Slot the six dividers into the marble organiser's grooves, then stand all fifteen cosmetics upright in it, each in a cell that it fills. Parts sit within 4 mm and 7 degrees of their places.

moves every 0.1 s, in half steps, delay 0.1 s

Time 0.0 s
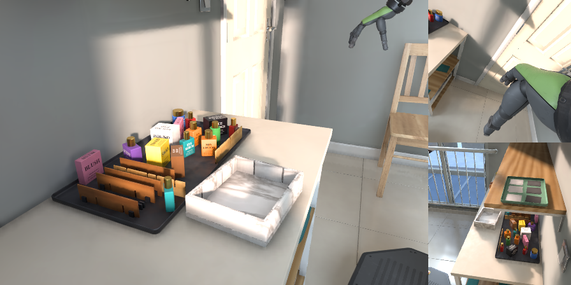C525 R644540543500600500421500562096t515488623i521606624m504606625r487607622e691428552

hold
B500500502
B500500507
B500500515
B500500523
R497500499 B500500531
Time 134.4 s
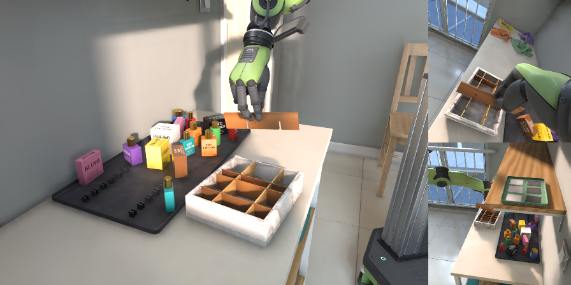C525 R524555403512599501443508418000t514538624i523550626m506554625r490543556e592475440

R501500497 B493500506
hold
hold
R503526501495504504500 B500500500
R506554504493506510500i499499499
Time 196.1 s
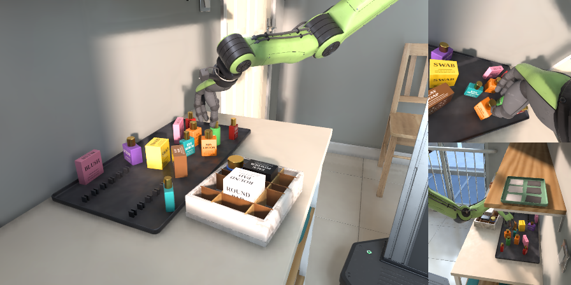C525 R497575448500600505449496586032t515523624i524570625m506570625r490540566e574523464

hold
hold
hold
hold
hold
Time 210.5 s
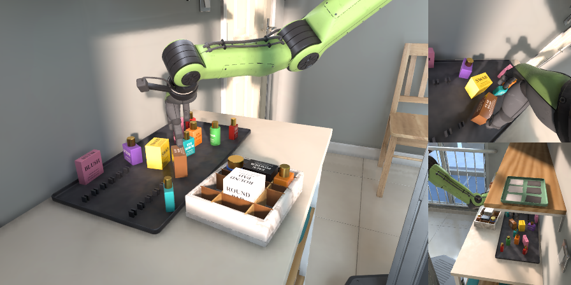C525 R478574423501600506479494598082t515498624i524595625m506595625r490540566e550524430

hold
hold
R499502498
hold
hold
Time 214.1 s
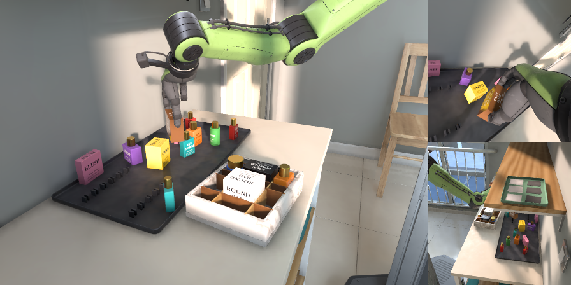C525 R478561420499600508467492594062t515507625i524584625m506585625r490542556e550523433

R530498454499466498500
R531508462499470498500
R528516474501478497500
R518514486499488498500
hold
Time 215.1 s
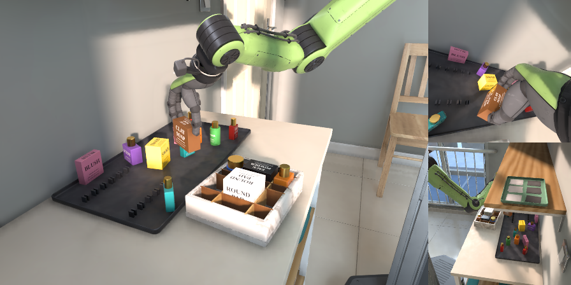C525 R486563410498600507443493582062t515507625i524584625m506585625r490542556e555527436

B479499541
R504496500 B470499554
R504496500500498500500 B465498563
R503498501 B462498569
B462498571
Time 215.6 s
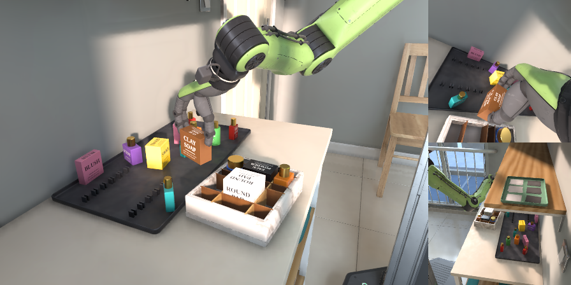C525 R495563390497600507429493570062t515507625i524584625m506585625r490542556e559527427

B464498567
B468498559
B475499546
B483499530
B493500514
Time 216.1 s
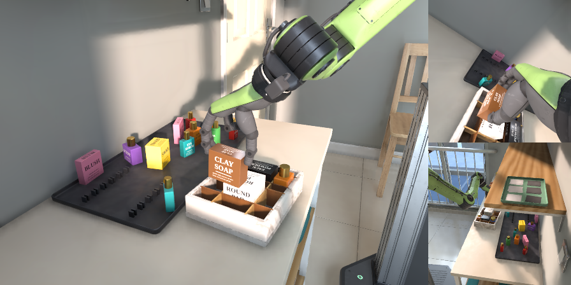C525 R510563371496600506416493553062t515507625i524584625m506585625r490542556e564527421

R497502499500502500500
hold
hold
hold
hold
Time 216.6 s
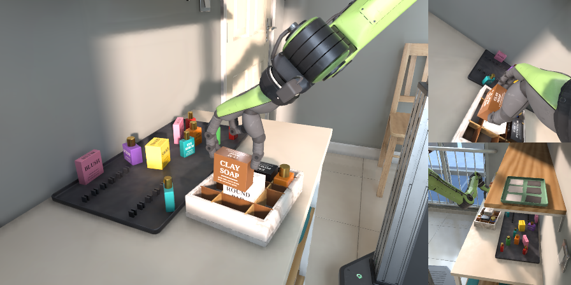C525 R510563369496600506416493553062t515507625i524584625m506585625r490542556e564527420

hold
hold
R499542503497500499500
R499576507495502498500
R501564506497502497500
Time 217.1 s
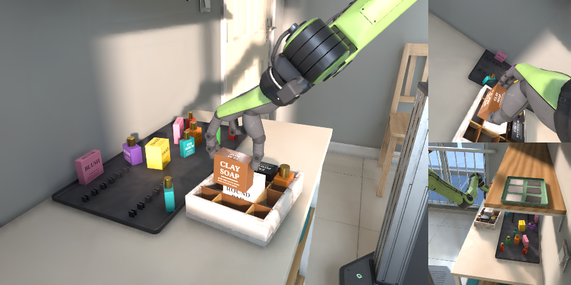C525 R510569370496600505416494553062t515507625i524584625m506585625r490542556e566529421

hold
hold
hold
hold
R500500500
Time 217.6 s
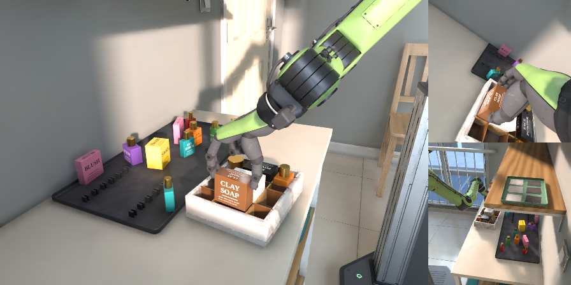C525 R510574370497600504416496554062t515507625i524584625m506585625r490542556e567530421

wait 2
R501502502
R499504503499498503500
R499506503
R501508502500500500500
R502510499499500498500
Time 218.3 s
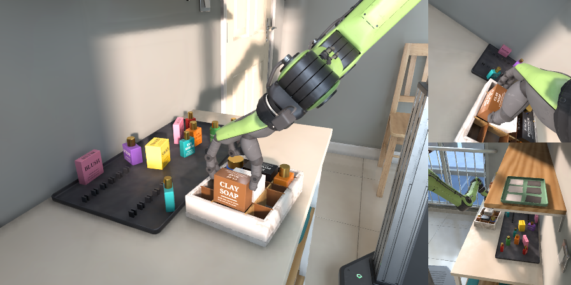C525 R510575370496600503415495553062t515507625i524584625m506585625r490542556e567530422

R501510497
hold
hold
Rt499512500i500494500r500501500
hold
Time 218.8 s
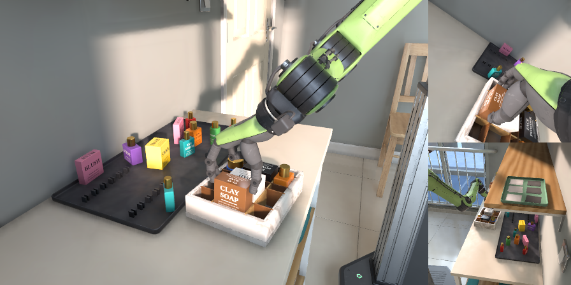C525 R510577370497600503415496553062t515507625i524584625m506585625r490542556e567531422

hold
hold
Rt501512499m499495499
R501500502
hold
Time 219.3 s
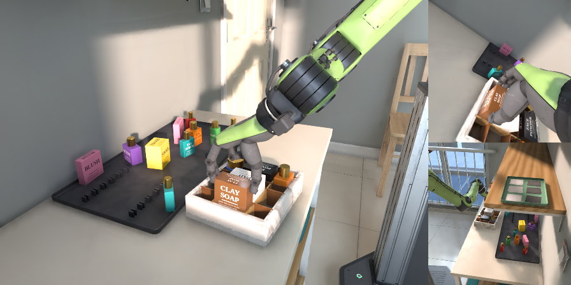C525 R510577370497600503415496553062t514507625i524584625m506585625r490543556e567531422

hold
hold
R500510500498502501500
R500520500494504501500
R500528500
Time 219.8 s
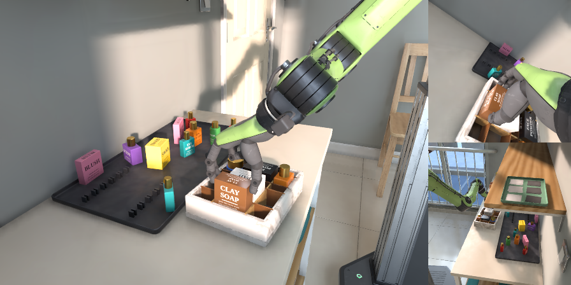C525 R510578370497600502416496554062t514507624i524584626m506585625r490543556e568531422

R500526500496502500500
R501522502t502512500
R501518502499500498500
R500512500
R499508498
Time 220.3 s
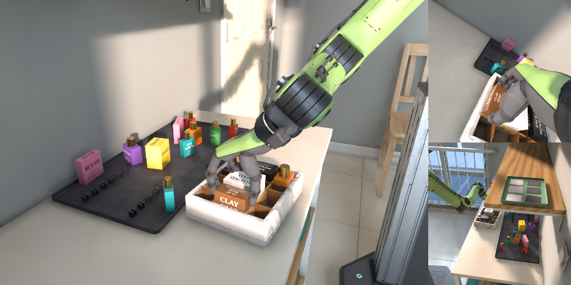C525 R510584371498600499417498555062t515507624i524584626m506585625r490543556e569532422

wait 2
R500500500
hold
Rt501509500i500496500m500496500
Rt500503500i500499500m500499500
R500498500t500499500i500501500m500501500
R500496500t500498500i500502500m500502500
R500496500t500497500i500503500m500503500
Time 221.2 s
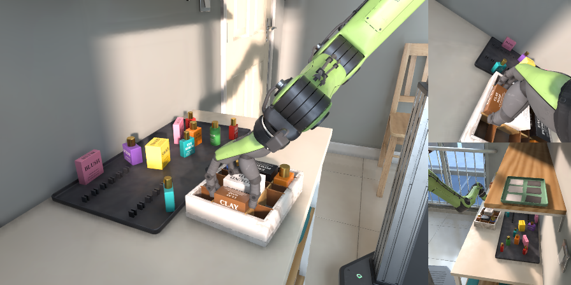C525 R510585370498600499416499555066t515505624i524586626m506586625r490543556e569532422

R500494500t500498500
R500488500501500502500
R500478500t500501500i500501500m500501500r500498504
R502470499502500504500t500501500r500499505
R501458502503500503500i499501500r500499505
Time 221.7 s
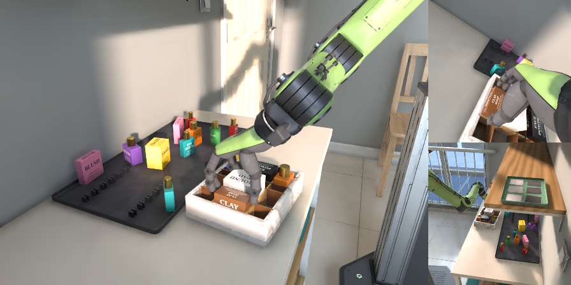C525 R510581370496600500416497555070t515504624i524588626m506589625r490542559e568531422

R498450501505502502500r500499505
R480448504505506502500r500499505
R459456512507508501500t500504500i500496500m500496500r500499504
R435474520508512499500t500512500i500489500m500488500
R422494526505514498500t500512500i500489500m500488500
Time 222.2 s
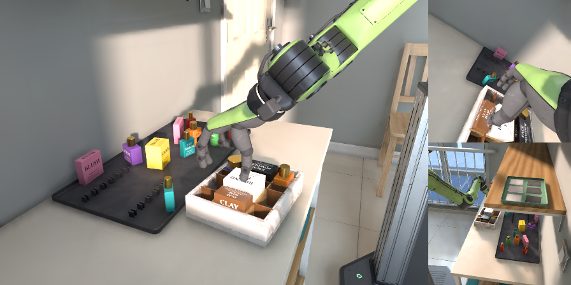C525 R502570373495600506420493559061t515508624i524584626m506584625r490540566e563526419

R417504530503516497500t500511500i500489500m500488500
R425508533499516498500t500510500i500489500
R443516530497512499500t500508500i500495500m500495500
R463524521497508499500t500503500i500496500m500496500
R483518512t500499500m500499500
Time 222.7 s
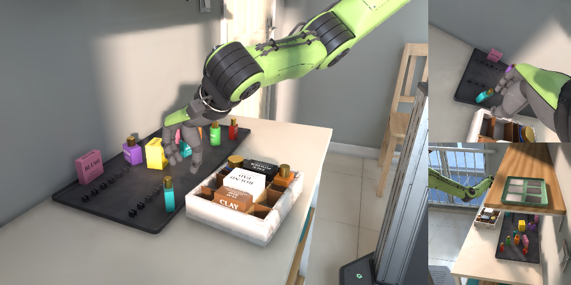C525 R485573380499600506427495569033t515523625i524571626m506571625r490540566e558520411

Rt500504499i500496499m500497499r500500499
Rt500502500i500499500m501499500r499500500
Rt500504499i500498499m500498499r500500499
Rt501507498i500497499m500496499r500500498 B499500499
Rt500499500i500501500m500500501r500500501 B493500496
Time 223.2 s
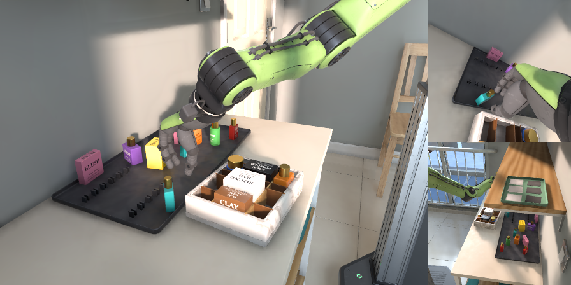C525 R484574381499600506428495569025t515527623i523567625m506568624r490540565e558519411

Rt500497501m500501501r500500501 B481500491
Rm500502501 B466500484
R503496507498500501500 B454501478
R501496508 B444501473
B439502472
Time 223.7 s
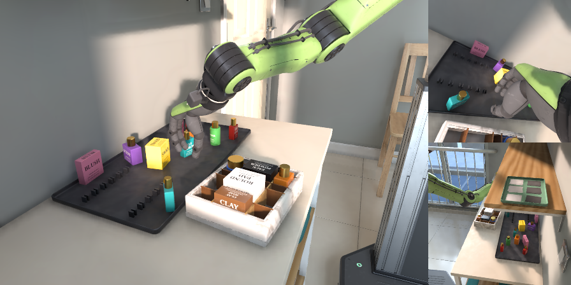C525 R489574410499600506432495573030t515524624i524569625m506569625r490540566e564519436

B436502471
B438502472
B443501475
B452501478
B463501482
